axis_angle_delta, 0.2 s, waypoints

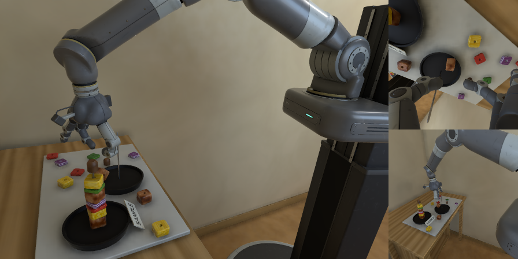R 732 2 119, -7 -14 -99, 77 -64 3, 42, tips 0 -34 158, 30 124 157, 0 31 160, -30 124 157. Base. Camera 548 671 443, -13 -93 -35, -99 11 7

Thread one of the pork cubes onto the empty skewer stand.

position: 0.0 0.3 -1.0; rotation: -0.90 0.43 0.11 8.8; gripper: 4.2; thumb: 0.0 0.0 0.0; index: 0.0 0.0 0.0; middle: 0.0 0.0 0.0; ring: 0.0 0.0 0.0
base: 0.0 0.0 0.0
